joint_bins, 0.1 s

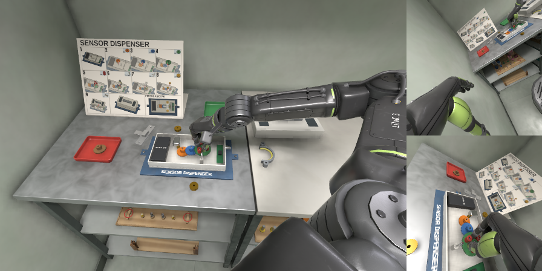R joints 91 77 -108 121 55 -44 44, 443 -298 853, 1 1 -100, 97 25 1, 0, tips 15 36 125, 16 56 126, 7 44 67, -10 42 60, -22 41 54. L joints -19 69 70 122 106 -106 -8, 267 414 1075, 0 0 -100, -85 53 0, 96, tips 15 12 123, 21 -106 124, 4 -106 125, -13 -107 122, -28 -104 102. Torso joints 373. Base. Head -36 45. Camera 86 -47 1344, 57 -41 -71, -59 -81 0

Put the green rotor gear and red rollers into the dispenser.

128 128 128 128 128 128 128 14 128 125 128 128 131 128 128 128 129 128 128 129 128 128 128 128 128 128 128 128 128 128 255 128 128 128 128 128 128 128 128 128 128 128 128 128 128 128 128 128 128 128 128 128
